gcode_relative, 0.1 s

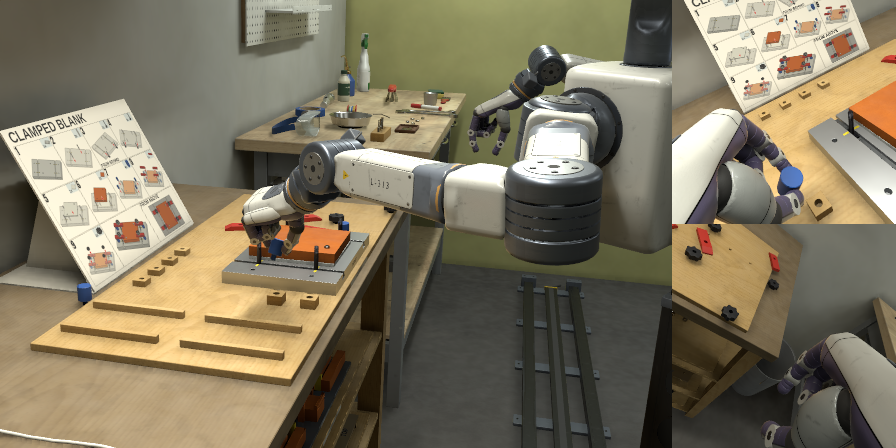R 505 -248 162, 4 3 -100, 91 41 5, 17, tips 15 25 124, 15 69 125, 6 43 74, -10 41 66, -22 39 59. L 372 484 120, 28 -31 -91, -92 -36 -16, 7, tips 15 -32 124, 16 -62 125, 7 -45 63, -10 -42 56, -22 -42 51. Base. Camera -495 1221 494, 68 -68 -29, -70 -71 3

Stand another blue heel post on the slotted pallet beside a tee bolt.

T1 G91 G1 X0.0 Y0.0 Z0.0 A0.0 B0.0 C0.0 S16.5
T2 G91 G1 X5.2 Y-22.4 Z-0.8 A-3.7 B-3.2 C-2.3 S0.0
